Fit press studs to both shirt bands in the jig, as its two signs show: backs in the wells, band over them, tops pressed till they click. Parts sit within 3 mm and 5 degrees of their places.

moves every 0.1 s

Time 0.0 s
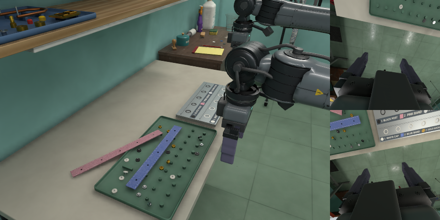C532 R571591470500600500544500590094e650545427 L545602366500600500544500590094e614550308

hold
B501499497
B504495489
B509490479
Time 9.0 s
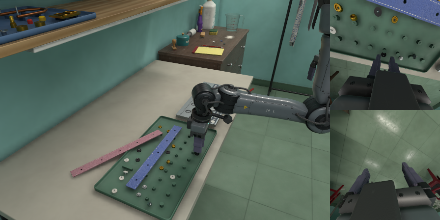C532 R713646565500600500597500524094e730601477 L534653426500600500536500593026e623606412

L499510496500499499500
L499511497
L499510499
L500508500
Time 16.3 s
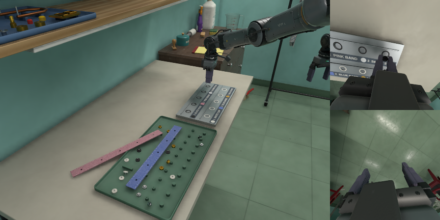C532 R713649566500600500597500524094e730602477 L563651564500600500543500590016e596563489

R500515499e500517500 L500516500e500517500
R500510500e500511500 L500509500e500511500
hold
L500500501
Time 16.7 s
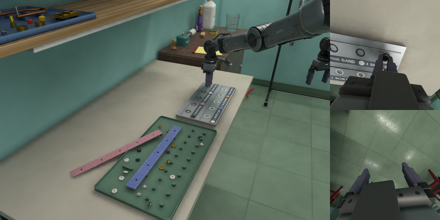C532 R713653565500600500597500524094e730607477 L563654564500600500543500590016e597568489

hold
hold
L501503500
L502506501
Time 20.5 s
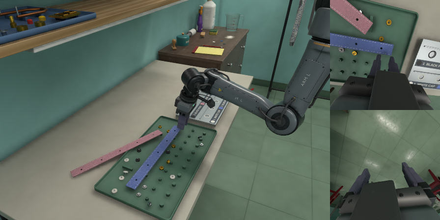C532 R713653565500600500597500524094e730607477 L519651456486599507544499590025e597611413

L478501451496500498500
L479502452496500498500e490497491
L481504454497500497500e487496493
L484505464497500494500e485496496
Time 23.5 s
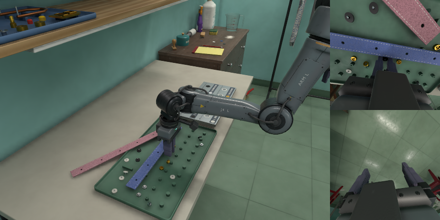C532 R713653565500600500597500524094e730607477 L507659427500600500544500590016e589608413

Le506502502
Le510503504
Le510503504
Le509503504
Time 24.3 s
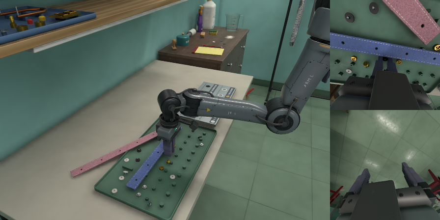C532 R713653565500600500597500524094e730607477 L507659427500600500544500590016e595610416

L500490500500500504500
L501483502501500506500
L506483513501500506500e514503501
L511486526502500505500e515503502
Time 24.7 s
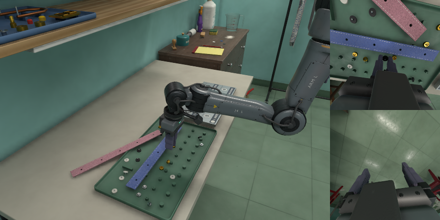C532 R713653565500600500597500524094e730607477 L509653431492600501544503590016e600611415

L516492538502500503500e513503501
L519498545502500501500
L520500548502500501500
L521500549
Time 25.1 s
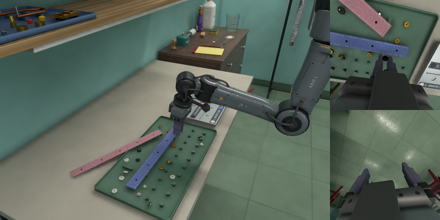C532 R713653565500600500597500524094e730607477 L517651451489599504544502590016e604612416

L521500549502500500500
L520499549502500499500
L521499550502500499500
L521500549502500499500
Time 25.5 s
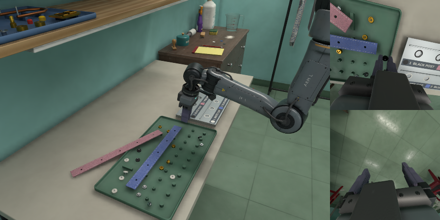C532 R713653565500600500597500524094e730607477 L526651473490599506544499590016e603612418

L521500548502500498500
L521500549
L520500549501501499500
L520500549501501499500
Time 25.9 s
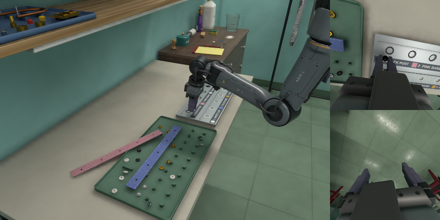C532 R713653565500600500597500524094e730607477 L534651495492599507544497590016e600611426

L521499549501500498500
L521499549
L520500548499500498500
L520500547498500497500
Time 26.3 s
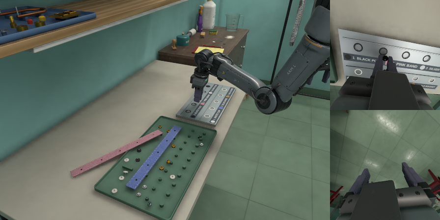C532 R713653565500600500597500524094e730607477 L543651517495600506544497590016e597608439

L520500548497500497500
L521500548497500497500
L520501546497500497500
L518503542497501497500
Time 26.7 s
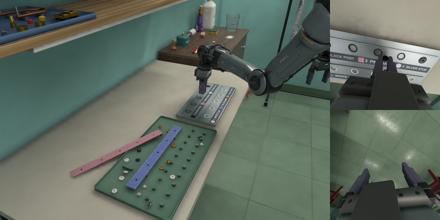C532 R713653565500600500597500524094e730607477 L551652538499600501543500590016e595600457

L514505533
L510506523
L506506512
L503503505
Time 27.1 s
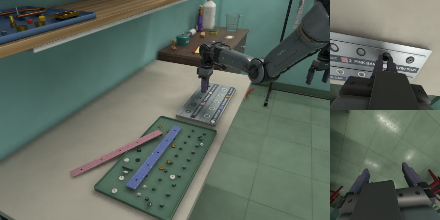C532 R713653565500600500597500524094e730607477 L555654547500600500544500590016e596593467

L501501502
hold
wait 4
L499500499
hold
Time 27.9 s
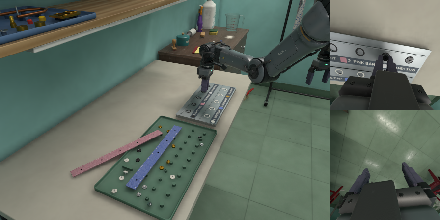C532 R713653565500600500597500524094e730607477 L555654547500600500544500590016e596593468

hold
hold
L501503501
L501507501
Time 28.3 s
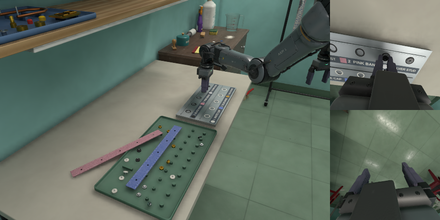C532 R713653565500600500597500524094e730607477 L555655547500600500544500590016e596593468

L501507501
L500504500500500500510
L500502500500500500506
hold
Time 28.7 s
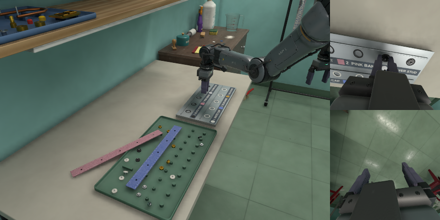C532 R713653565500600500597500524094e730607477 L555657547500600500544500590025e596592468

hold
hold
hold
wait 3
L500492499
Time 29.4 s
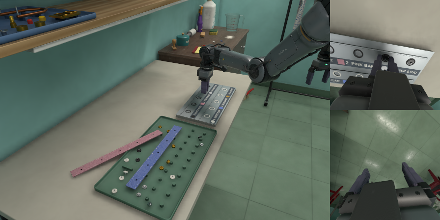C532 R713653565500600500597500524094e730607477 L555657547500600500544500590022e596592468

L498484496
L489486485501501501500
L480493471501503501500
L475497461501504501500
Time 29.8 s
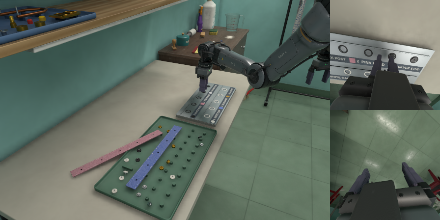C532 R713653566500600500597500524094e730607477 L551652540499600501546499589022e594597461

R500500499 L472499458502504501500
L471500458502505501500
L471500458501505502500
L471500458501504502500
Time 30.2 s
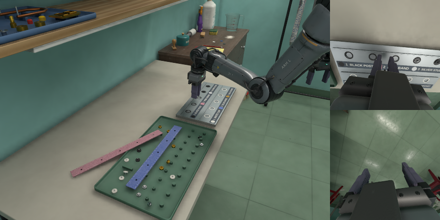C532 R713653565500600500597500524094e730607477 L539651521497600504552498585022e593604447

L471501457501504502500
L471501457500505502500
L471500457500505502500
L471500458500504502500
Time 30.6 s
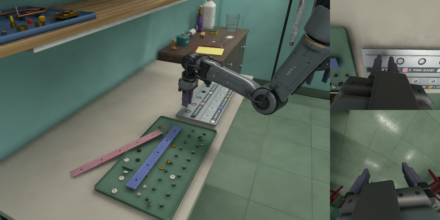C532 R713653565500600500597500524094e730607477 L526651502495600506558499581022e593607437

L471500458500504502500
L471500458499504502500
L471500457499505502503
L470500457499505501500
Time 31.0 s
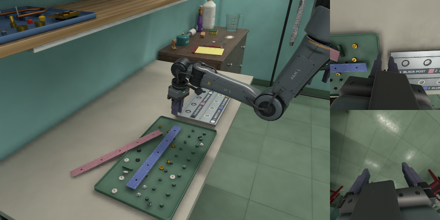C532 R713653565500600500597500524094e730607477 L514651482492600506564501577022e593608431

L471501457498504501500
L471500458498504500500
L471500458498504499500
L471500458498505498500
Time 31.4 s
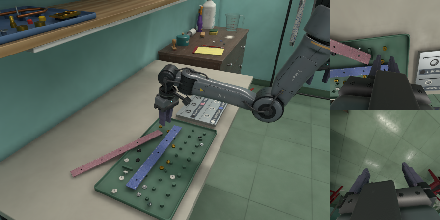C532 R713653565500600500597500524094e730607477 L501652463493600504569502573025e588607428

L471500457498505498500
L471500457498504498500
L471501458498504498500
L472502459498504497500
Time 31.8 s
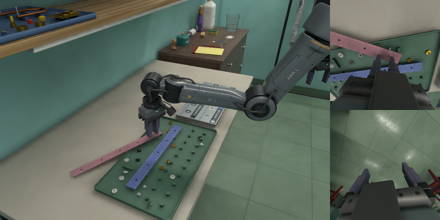C532 R713653565500600500597500524094e730607477 L489652444497600502574501567025e579604425

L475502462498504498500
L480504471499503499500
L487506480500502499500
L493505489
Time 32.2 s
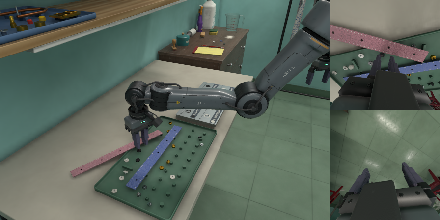C532 R713653565500600500597500524094e730607477 L480654430500600501577499564025e570599421

L496503494
L498502497499501500500
hold
L500500501500500500500
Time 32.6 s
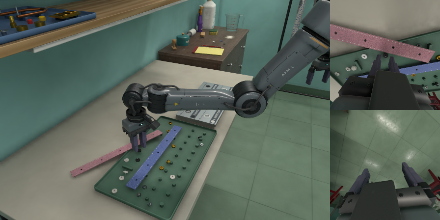C532 R713653565500600500597500524094e730607477 L479655428500600500578500563025e569598421

hold
hold
hold
L500504501500503500500
L499508502500506500500
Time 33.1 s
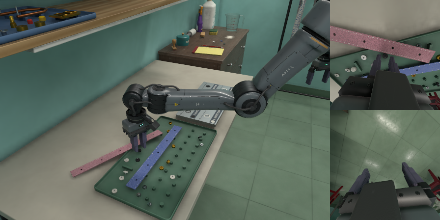C532 R713653565500600500597500524094e730607477 L479656429501600500580500561025e569598421

L499509501500505500500
L499508500
L500506500
L500504500
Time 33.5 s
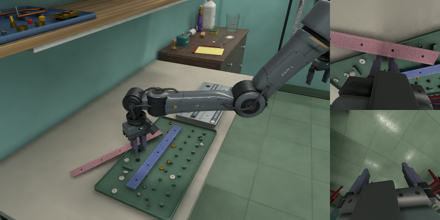C532 R713653565500600500597500524094e730607477 L479659429501600500581499558025e568598421

hold
hold
L500500500500500500485
hold
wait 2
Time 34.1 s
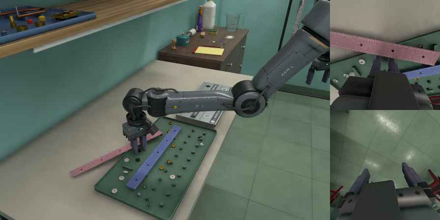C532 R713653565500600500597500524094e730607477 L479659429501600500581500558022e568598421

hold
hold
hold
L500500500500500500493
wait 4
Le498499496
Le496497493
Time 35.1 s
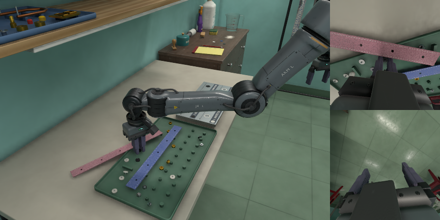C532 R713653565500600500597500524094e730607477 L479659429501600500581500558016e568598420

hold
Le494496494
L500500501e491494493
Le491493493
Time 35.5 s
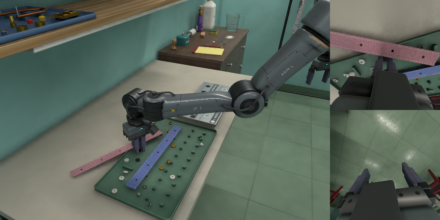C532 R713653565500600500597500524094e730607477 L479659429500600500581500558016e565596417

Le490492493
Le489491492
Le488489491
Le487488490
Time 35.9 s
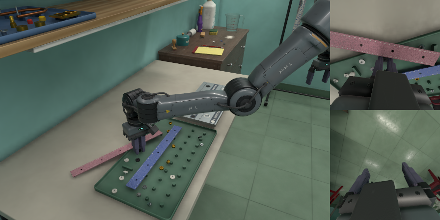C532 R713652565500600500597500524094e730607477 L478659429500600500581500558016e561592414

L500493500e491491495
L501484501e497497503
L506482510500498500500
L515486521500497500500
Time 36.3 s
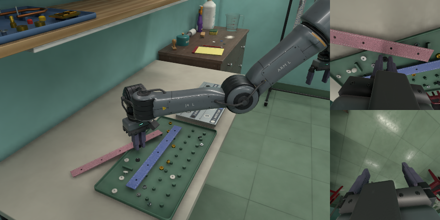C532 R712653565500600500597500524094e730607477 L479654431500600500581500559016e559591415

L523492532500496500500
L529497541500494499500
L531500545500493499500
L531500545500494500500
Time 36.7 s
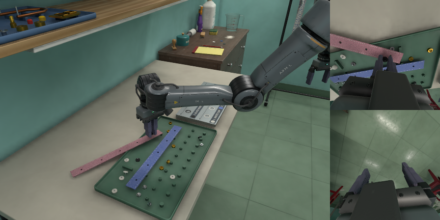C532 R713653565500600500597500524094e730607477 L491652448500600500575500566016e570598429

L531500544500494500500
L531501544500494500500
L531501544500494500500
L531500544500494499500
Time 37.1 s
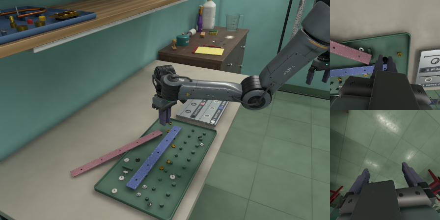C532 R713653565500600500597500524094e730607477 L504652468500600500569500572016e581602438

L531500544500494499500
L530500545500493500500
L531500544501493500500e513501513
L531500544501494500500e511500513
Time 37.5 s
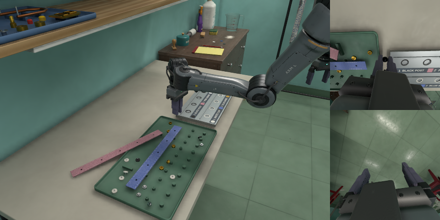C532 R713653565500600500597500524094e730607477 L518652488500600500561500579016e588603444

L530500544500494500500
L531500544500494500500
L531500544501494500500
L531500544501494499500
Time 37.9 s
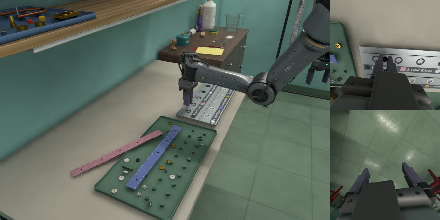C532 R713653565500600500597500524094e730607477 L531652508500600500553500585016e592603449

L530501543500494499500
L529501542500494500500
L524504535501495500500
L517506525501497500500
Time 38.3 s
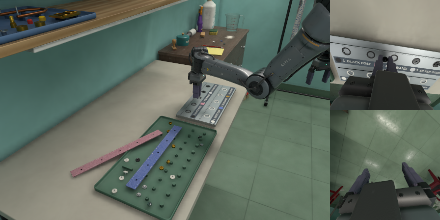C532 R713652566500600500597500524094e730607477 L543652526500600500546500589016e591600454

L510506515500498500500
L505504508
L502502504
L501501501
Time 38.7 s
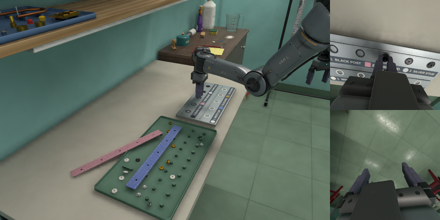C532 R713653565500600500597500524094e730607477 L546654531500600500544500590016e590599456

hold
hold
L501503499
L501506499
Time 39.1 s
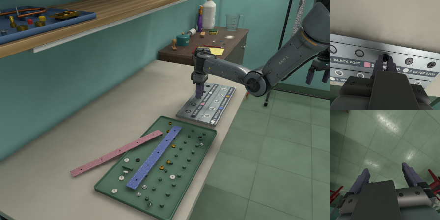C532 R713653565500600500597500524094e730607477 L546655531500600500544500590016e590599456

L501506500
L500504500500499500510
L500502500500499500506
hold
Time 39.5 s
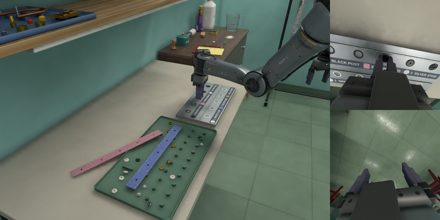C532 R713653565500600500597500524094e730607477 L546657530500600500543500590016e590599455

hold
hold
hold
hold
hold
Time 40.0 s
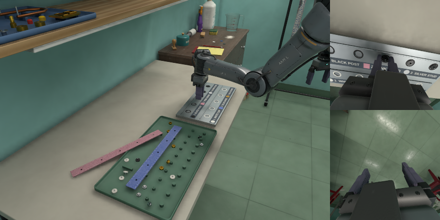C532 R713653565500600500597500524094e730607477 L546657530500600500543500590022e590599455

L500491500
L497484496
L489486484
L480493469
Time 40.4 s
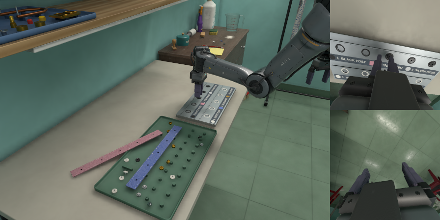C532 R713652566500600500597500524094e730607477 L543652526500600500543500590022e592600455

L475498459
L473501455
L472501455
L472500456e499504490
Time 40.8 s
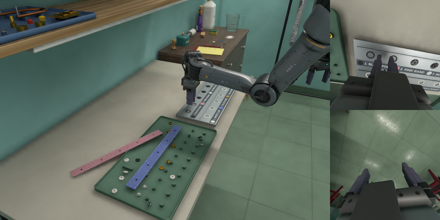C532 R713653565500600500597500524094e730607477 L532652506501600500543500590022e594604448

L472500456
L471500456
L471500455
L472500455500501500503
